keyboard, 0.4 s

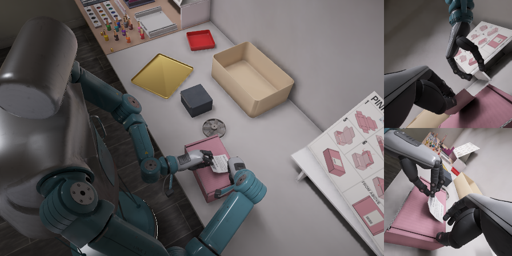R 149 888 423, 0 100 9, -1 -9 100, 28, tips 15 25 124, 21 69 125, 4 68 125. L 72 891 479, 66 71 26, -65 71 -27, 0, tips 16 -39 123, 21 -50 125, 4 -51 125. Base. Camera 1030, 1 81 58, 100 -1 0

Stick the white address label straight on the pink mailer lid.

R> a11 f28 w74 k5 q7 x1 L> a10 f35 s3
